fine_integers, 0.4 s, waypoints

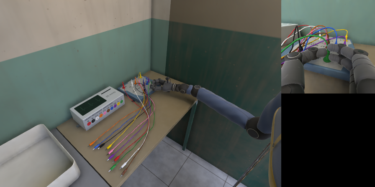R 879 -459 63, 98 15 -13, 15 -99 -3, 1, tips 0 -14 159, 15 7 161, -15 13 161. Base. Camera 309 452 778, 48 -64 -60, -81 -59 -2
87907,-45858,6267,-22726,-1399,-19846,99,0,-1384,15937,1517,670,16055,-1517,1260,16075,0,0,0

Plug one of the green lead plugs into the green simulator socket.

87773,-45829,5054,-22758,-1380,-19791,0,0,49,14983,1517,-483,15354,-1517,-17,15348,-7,19,1
